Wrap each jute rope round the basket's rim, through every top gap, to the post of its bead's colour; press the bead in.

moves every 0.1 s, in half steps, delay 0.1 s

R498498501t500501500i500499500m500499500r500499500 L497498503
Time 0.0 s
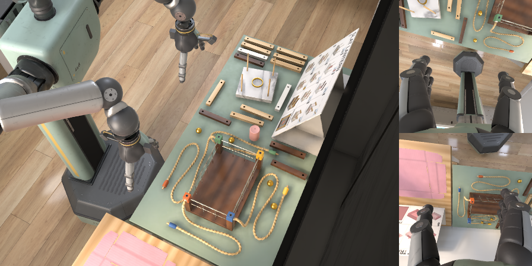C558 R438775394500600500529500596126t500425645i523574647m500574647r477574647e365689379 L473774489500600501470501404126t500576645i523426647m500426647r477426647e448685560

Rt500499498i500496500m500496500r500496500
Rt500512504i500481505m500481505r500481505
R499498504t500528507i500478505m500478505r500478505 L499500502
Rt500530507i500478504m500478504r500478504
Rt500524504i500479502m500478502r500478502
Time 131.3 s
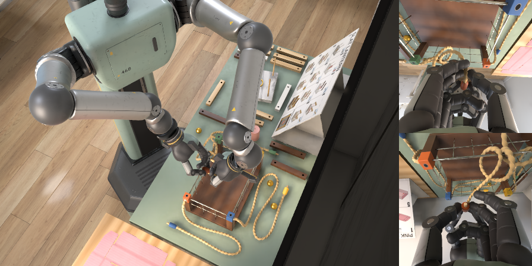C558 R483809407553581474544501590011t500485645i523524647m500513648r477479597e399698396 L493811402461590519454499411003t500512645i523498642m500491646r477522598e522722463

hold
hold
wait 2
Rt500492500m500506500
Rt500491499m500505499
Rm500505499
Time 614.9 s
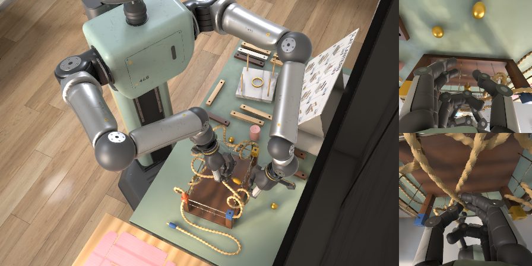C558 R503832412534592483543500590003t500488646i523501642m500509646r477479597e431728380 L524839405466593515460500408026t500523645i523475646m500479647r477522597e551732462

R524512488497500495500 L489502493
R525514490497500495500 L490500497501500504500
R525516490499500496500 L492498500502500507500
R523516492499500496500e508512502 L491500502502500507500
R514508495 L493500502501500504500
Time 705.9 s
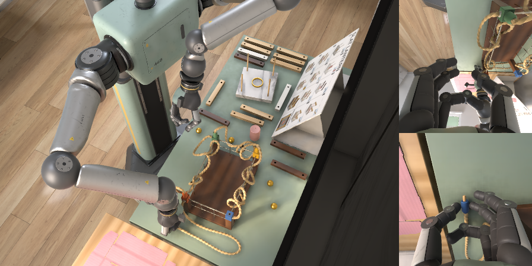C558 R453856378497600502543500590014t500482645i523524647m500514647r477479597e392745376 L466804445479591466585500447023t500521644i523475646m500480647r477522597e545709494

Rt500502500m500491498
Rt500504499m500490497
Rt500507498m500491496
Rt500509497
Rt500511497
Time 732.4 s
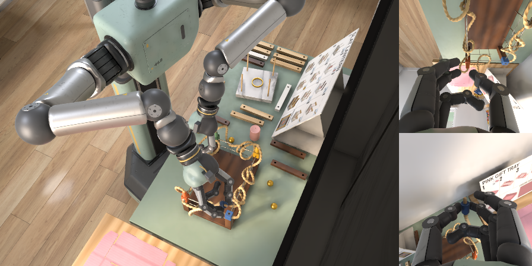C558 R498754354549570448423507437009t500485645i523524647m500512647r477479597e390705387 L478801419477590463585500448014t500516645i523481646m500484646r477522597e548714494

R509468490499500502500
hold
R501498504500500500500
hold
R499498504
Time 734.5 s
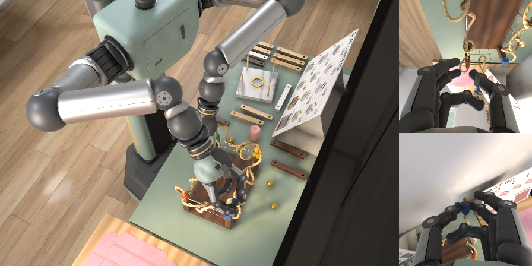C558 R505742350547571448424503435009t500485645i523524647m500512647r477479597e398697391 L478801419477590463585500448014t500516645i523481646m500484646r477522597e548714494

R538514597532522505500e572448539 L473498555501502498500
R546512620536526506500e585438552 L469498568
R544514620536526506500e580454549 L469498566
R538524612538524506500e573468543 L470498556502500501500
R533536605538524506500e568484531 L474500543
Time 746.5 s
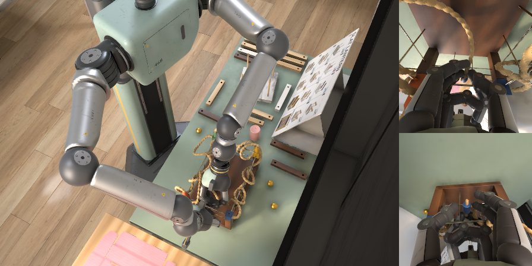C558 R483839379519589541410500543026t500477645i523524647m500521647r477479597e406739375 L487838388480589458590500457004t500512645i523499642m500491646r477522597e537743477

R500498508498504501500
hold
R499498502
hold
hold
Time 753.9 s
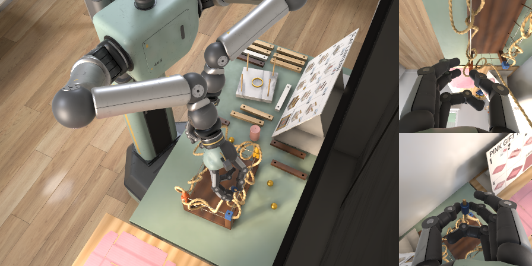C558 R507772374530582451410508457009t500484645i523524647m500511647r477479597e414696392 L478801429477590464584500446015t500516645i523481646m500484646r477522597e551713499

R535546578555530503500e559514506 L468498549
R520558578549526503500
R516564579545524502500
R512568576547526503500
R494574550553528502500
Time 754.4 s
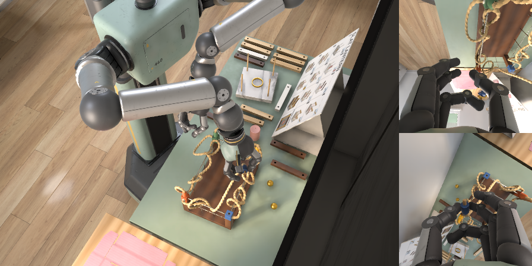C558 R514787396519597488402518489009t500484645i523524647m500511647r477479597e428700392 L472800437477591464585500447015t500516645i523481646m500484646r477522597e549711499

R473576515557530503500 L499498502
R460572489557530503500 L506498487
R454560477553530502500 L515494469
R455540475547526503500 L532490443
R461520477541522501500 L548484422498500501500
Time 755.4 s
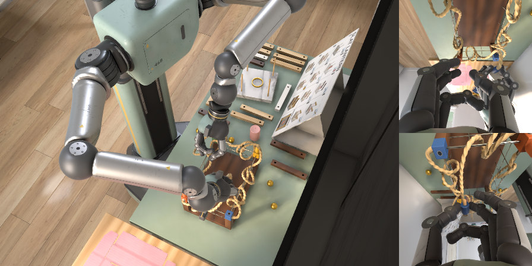C558 R498808392524581554409500541009t500484645i523524647m500511647r477479597e408731376 L486797412476590464584501446015t500516645i523481646m500484646r477522597e549713497

hold
hold
hold
L498500499
R499500502
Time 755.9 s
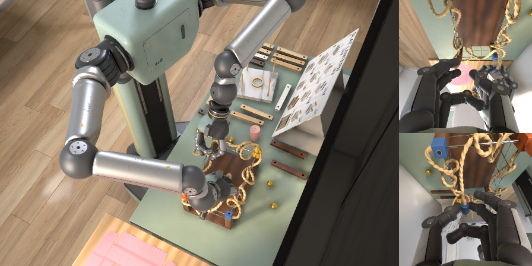C558 R498808392524581554409500541009t500484645i523524647m500511647r477479597e409731376 L486797413476590463584500446015t500516645i523481646m500484646r477522597e549713496

hold
L499498504
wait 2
L544508489500490500500
L586516474500482500500
L587524464498482499500
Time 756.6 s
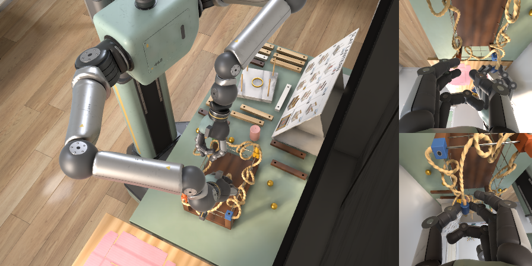C558 R498808392524581554409500541009t500484645i523524647m500511647r477479597e409731376 L490798412478590463586500449015t500516645i523481646m500484646r477522597e550714497

L561528461498486499500
L525528461
L499526466
L493514481
L497502497
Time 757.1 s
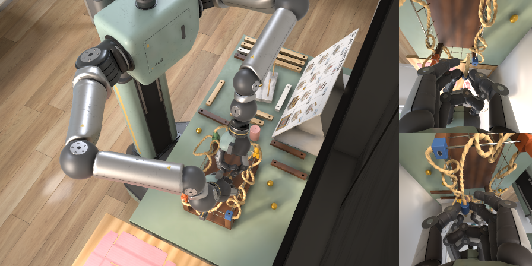C558 R498808392524581554409500541009t500484645i523524647m500511647r477479597e408731376 L503805401481590460591500458015t500516645i523481646m500484646r477522597e550721494

hold
L501498504
hold
Lt500495499i500503500m500503500
Lt500493499i500515496m500512498
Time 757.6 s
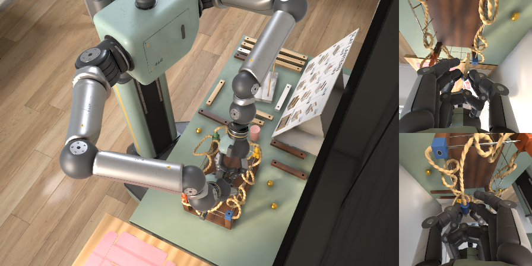C558 R498808393524581554409500541009t500484645i523524647m500511647r477479597e409731376 L503806400482590460591500458015t500516645i523481646m500484646r477522597e550721493

Li500515496
Lt500496500i500515496
hold
hold
hold
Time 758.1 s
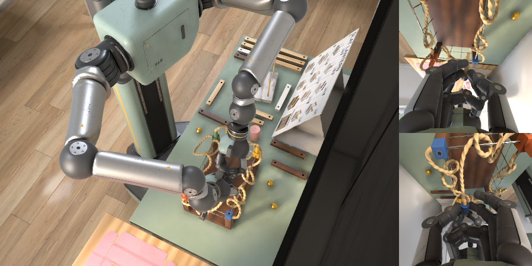C558 R498808392524581554409500541009t500484645i523524647m500511647r477479597e409731376 L502806400482590460591500458004t500512645i523497642m500491646r477522597e550721493

hold
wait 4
L501498504
hold
hold
Rt500495500m500501500
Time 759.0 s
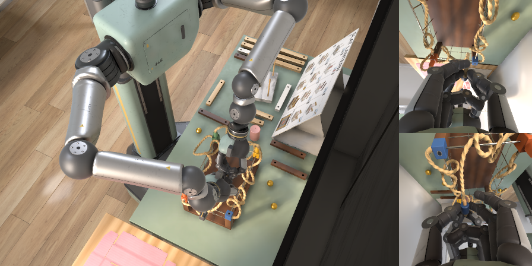C558 R498808392524581554409500541009t500484645i523524647m500511647r477479597e409731376 L503806400482590460591500458004t500512646i523499642m500491646r477522597e550721493

Rt500490500m500505500
Rt500491499m500505499
Rt500491499m500505499
Rt500498500m500506500
Rt500501501
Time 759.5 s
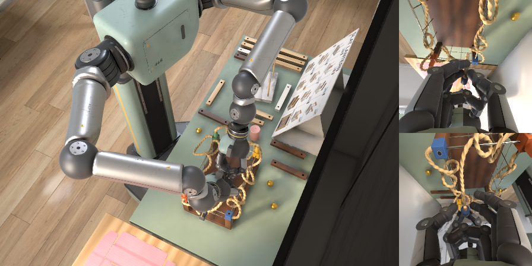C558 R498808392524581554409500541025t500474644i523524647m500517646r477479597e409731376 L503806400482590460591500458004t500512646i523499642m500491646r477522597e550721493

hold
Rm500502500
hold
Rt500501500
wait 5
R501496504
hold
R499498504
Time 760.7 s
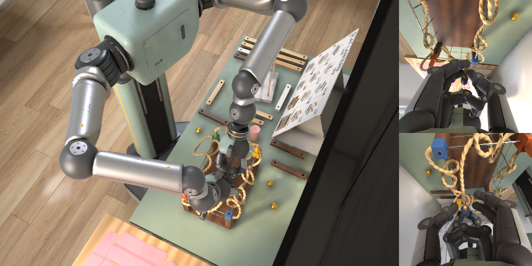C558 R498808392524581554409500541026t500477645i523524647m500521647r477479597e409731376 L503806400482590460591500458004t500512646i523499642m500491646r477522597e550721493

hold
R498496501 L501498504
R492488485 L504498507
R484480467 L509502511500498500500e503496505
R479486449496500501500 L512512509499486498500
R476500435491500504500 L513522506498472493500
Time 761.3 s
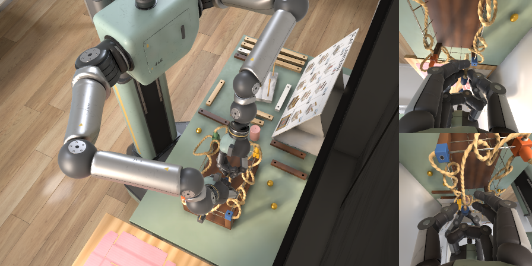C558 R497806389524581554409500541026t500477645i523524647m500521647r477479597e408730377 L504806401482590460591500458004t500512646i523499642m500491646r477522597e550721494

R476510427490500506500 L514532502498462491500
R478516423488500505500 L515536498496460491500
R482526439488500505500 L509536496497466489500
R484534458491500504500 L502536494497474489500
R490542476493500504500 L493536494497484489500
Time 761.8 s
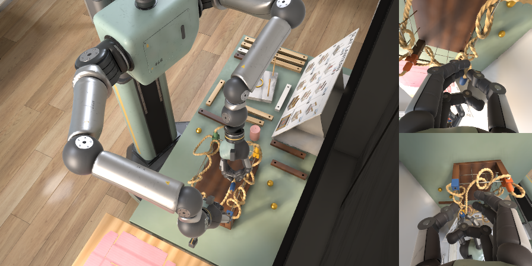C558 R491810369521586546409500541026t500477645i523524647m500521647r477479597e412727378 L508815400502589455599492488004t500512646i523499642m500491646r477522597e547724489

R493548488493502502500 L489538495499490489500
R496550493493500502500 L488536492499492489500
R493546494495500503500 L489536495499492489500e462516465
R497526497 L492520498
R499508502 L498504501
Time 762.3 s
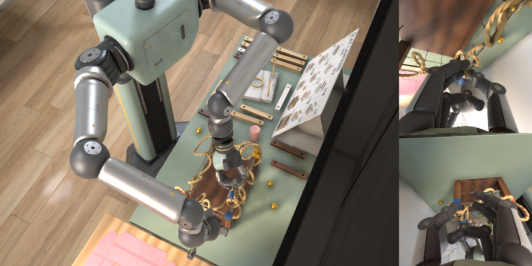C558 R489823364519589542409500541026t500477645i523524647m500521647r477479597e415732377 L506825398516588455598482499004t500512646i523499642m500491646r477522597e539728480

hold
L501498504
L499498502501500498500
hold
hold
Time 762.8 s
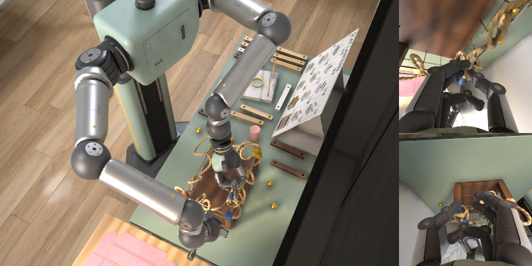C558 R489824364519589541409500542026t500477645i523524647m500521647r477479597e415733377 L505826398517588455598481499004t500512646i523499642m500491646r477522597e537729479

hold
hold
R499508504 L482504514499510498500
R497522503 L463514521498522493500
R495528503 L459520520498524491500
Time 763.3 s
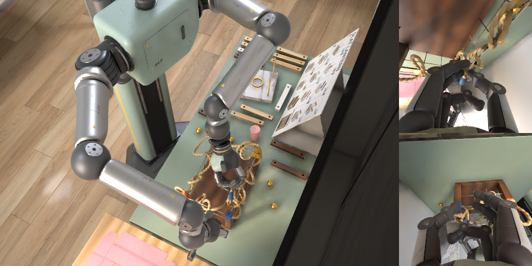C558 R489825364519589541409500542026t500477645i523524647m500521647r477479597e415733377 L504826398517587454598479497004t500512646i523499642m500491646r477522597e537728479

R495526503 L465522515498520493500
R495522503 L478528506499514496500
R497522503498500499500 L489534501499508496500
R499522504 L495536496499504498500
R499518504 L497534497499504498500
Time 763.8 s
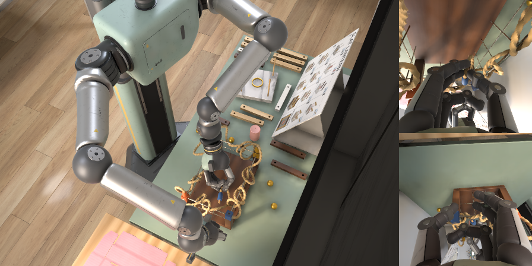C558 R487832364519589541409500542026t500477645i523524647m500521647r477479597e415737376 L496834401514586451595474482004t500512646i523499642m500491646r477522597e535732476

R497510503 L498520499
R499502504
hold
L501498504
hold
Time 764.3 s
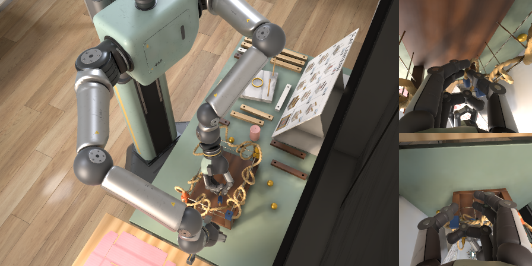C558 R487835364519589541409500542026t500477645i523524647m500521647r477479597e415739376 L496839400514585450594472480004t500512646i523499642m500491646r477522597e534736475

hold
hold
hold
hold
hold
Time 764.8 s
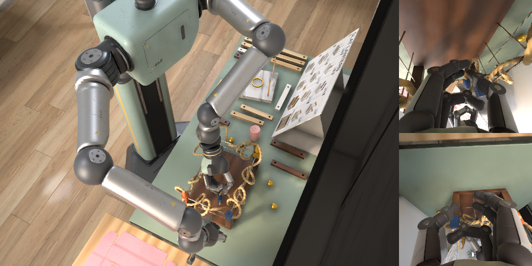C558 R487835364519589541409500542026t500477645i523524647m500521647r477479597e415739376 L496839400514585450594472480004t500512646i523499642m500491646r477522597e534736475

hold
hold
hold
L499498502
hold
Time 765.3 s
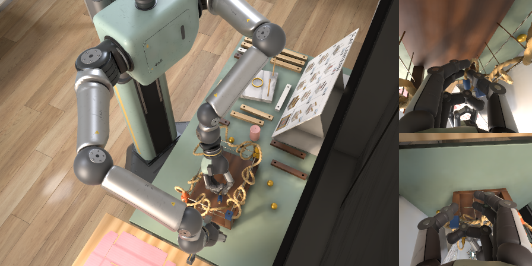C558 R487835364519589541409500542026t500477645i523524647m500521647r477479597e415739376 L496839400514585450594472480004t500512646i523499642m500491646r477522597e534736475

hold
hold
hold
hold
hold
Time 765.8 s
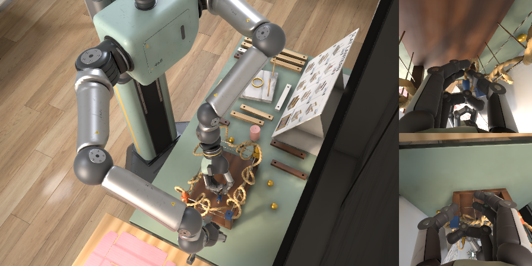C558 R487835364519589541409500542026t500477645i523524647m500521647r477479597e415739376 L496839400514585450594472480004t500512646i523499642m500491646r477522597e534736475

hold
hold
hold
hold
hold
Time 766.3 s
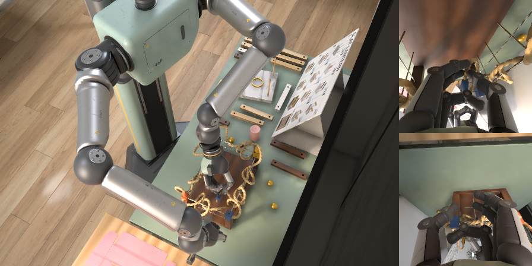C558 R487835364519589541409500542026t500477645i523524647m500521647r477479597e415739376 L496839400514585450594472480004t500512646i523499642m500491646r477522597e534736475

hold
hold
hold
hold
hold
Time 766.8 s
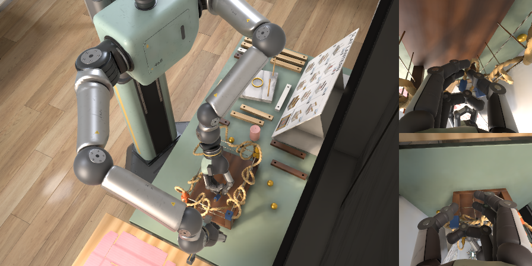C558 R487835364519589541409500542026t500477645i523524647m500521647r477479597e415739376 L496839400514585450594472480004t500512646i523499642m500491646r477522597e534736475

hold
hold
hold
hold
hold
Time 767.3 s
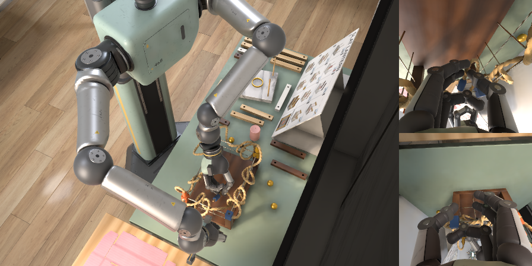C558 R487835364519589541409500542026t500477645i523524647m500521647r477479597e415739376 L496839400514585450594472480004t500512646i523499642m500491646r477522597e534736475

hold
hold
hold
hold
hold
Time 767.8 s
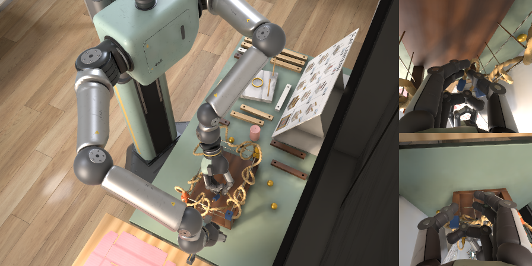C558 R487835364519589541409500542026t500477645i523524647m500521647r477479597e415739376 L496839400514585450594472480004t500512646i523499642m500491646r477522597e534736475

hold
R498500506498500501500 L512506495503524497500e509492507
R498502508495500503500 L523512485506544493500
R500502508495500503500 L519508476505538495500
R500502508496500501500 L505504474502522499500
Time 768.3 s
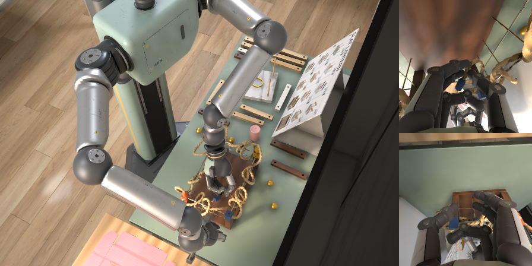C558 R487836365518590540409500542026t500477645i523524647m500521647r477479597e415739376 L498840398509586450589471465004t500512646i523499642m500491646r477522597e536734477

R498504508496500501500 L493502471
R496504507 L488498474498502499500
L492496483
R499498504
hold
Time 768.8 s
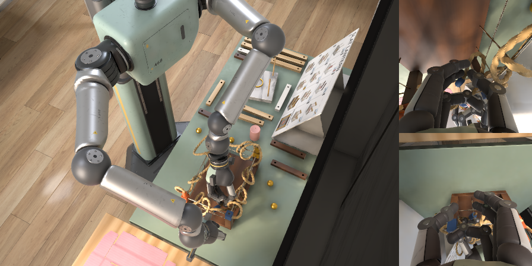C558 R487837366517591537409500542026t500477645i523524647m500521647r477479597e414739376 L497841391505587450585470456004t500512646i523499642m500491646r477522597e534736475

hold
hold
L503498518
L510498530500496500500
L512496532500472500500
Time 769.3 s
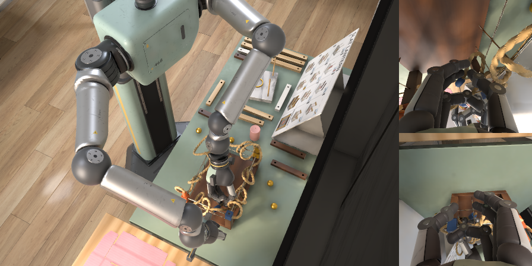C558 R487837366517591537409500541026t500477645i523524647m500521647r477479597e414739376 L497841392505587450585470456004t500512646i523499642m500491646r477522597e534736475

L507496527500452500500
L500498516498464499500
hold
L501498502500498500500
hold
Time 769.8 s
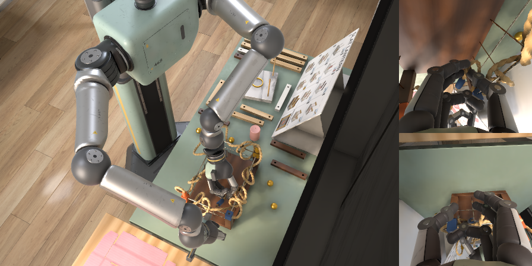C558 R487837366517591537409500542026t500477645i523524647m500521647r477479597e414739376 L499841397517586452593470478004t500512646i523499642m500491646r477522597e533737474

hold
hold
hold
L499498502500498500500
L504498493506486502500e477502485
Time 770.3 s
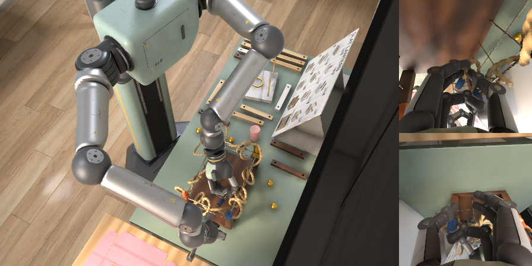C558 R487837366517591537409500541026t500477645i523524647m500521647r477479597e414739376 L500841397517586452593470478004t500512646i523499642m500491646r477522597e533737474

L508500486508476500500
L505498489506482500500
hold
hold
hold
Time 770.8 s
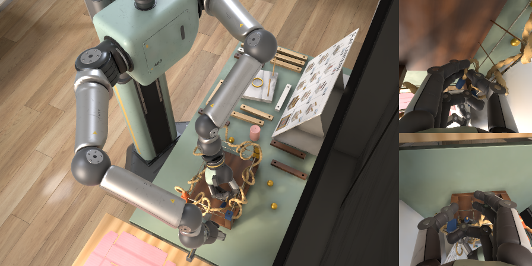C558 R487837366517591537409500542026t500477645i523524647m500521647r477479597e414739376 L501841394522589459595471488004t500512646i523499642m500491646r477522597e528738471

hold
L501498502
hold
L499498498
L493496488498502501500
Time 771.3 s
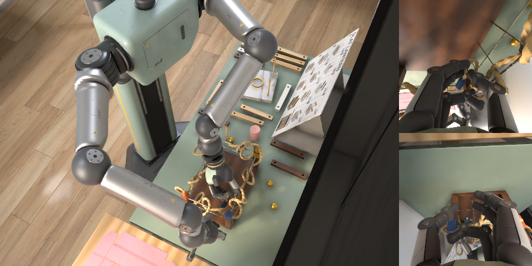C558 R487837366517591537409500541026t500477645i523524647m500521647r477479597e414739376 L501841395522589459595471488004t500512646i523499642m500491646r477522597e528738471

L489496480495504503500
R501498504 L487496478495506503500
R500498506 L488496476497508503500
R501498511502500501500 L489496478497510503500
R503498513502500499500 L489496480497508503500
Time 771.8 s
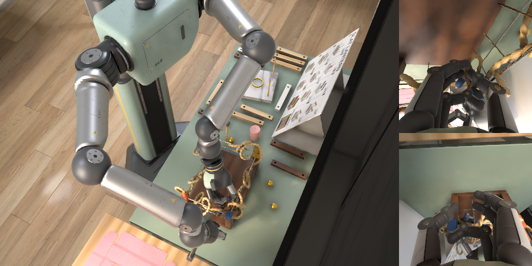C558 R487837366517591537409500541026t500477645i523524647m500521647r477479597e414739376 L498841389518588456595473485004t500512646i523499642m500491646r477522597e526739470

R504498516505500497500 L488498484496506505500
R503498513 L489498489
L497498497499502502500
hold
hold
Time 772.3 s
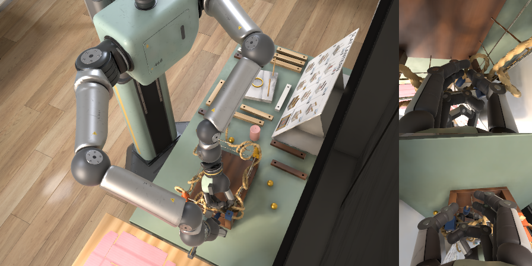C558 R488837369518590540409500542026t500477645i523524647m500521647r477479597e414740376 L496840385513587453595475481004t500512646i523499642m500490646r477522597e526740470

hold
hold
R504502516506514510500
R507506529510526517500
R510508532508524517500
